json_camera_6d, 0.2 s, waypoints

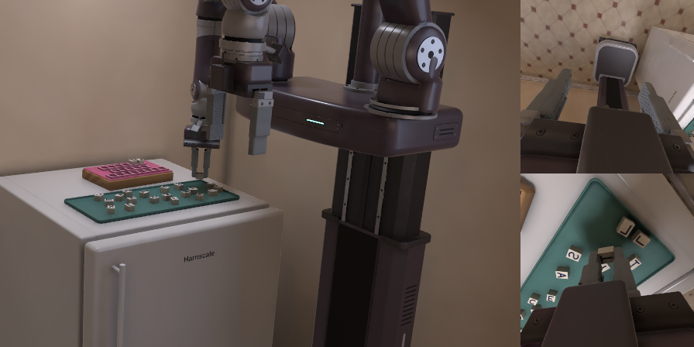R -162 -3 1901, -9 96 26, 100 7 6, 20. L -38 -53 1096, -8 96 26, -65 -25 72, 94. Base. Camera 554, 8 -96 -26
{"right": {"position": [-0.162, -0.003, 1.901], "rotation": [-0.042, -0.269, 0.962, 0.995, 0.071, 0.063], "gripper": 0.020}, "left": {"position": [-0.038, -0.053, 1.096], "rotation": [-0.756, 0.109, -0.646, -0.650, -0.246, 0.719], "gripper": 0.094}, "base": [0.000, 0.000, 0.000]}

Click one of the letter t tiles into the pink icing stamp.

{"right": {"position": [-0.191, -0.024, 1.909], "rotation": [0.071, -0.259, 0.963, 0.994, 0.100, -0.047], "gripper": 0.000}, "left": {"position": [-0.038, -0.053, 1.096], "rotation": [-0.756, 0.109, -0.646, -0.650, -0.247, 0.719], "gripper": 0.094}, "base": [0.000, 0.000, 0.000]}
